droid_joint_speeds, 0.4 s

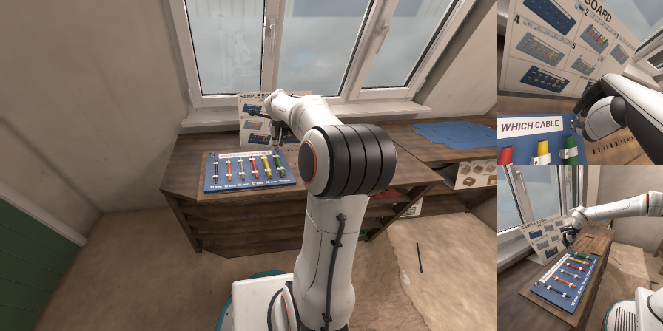R joints 3 15 92 -39 51 29, 713 -86 84, -2 -2 -100, 85 -53 -1, 16, tips 20 48 176, 30 84 178, 5 87 178, -14 57 94, -30 56 85. Torso joints 284. Base. Head -7 42. Camera 24 146 578, 74 -9 -67, -12 -99 0

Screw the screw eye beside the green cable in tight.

[0.21, -0.06, 0.08, 0.99, -0.32, -1.45, 0.88, 0.000, 0.000, 0.000, 0.000, 0.000, 0.000, 0.000, 0.000, 0.000, 0.000, 0.000, 0.000, 0.000, 0.000, 0.000, 0.000, 0.000, 0.000, 0.000, 0.00, 0.00]
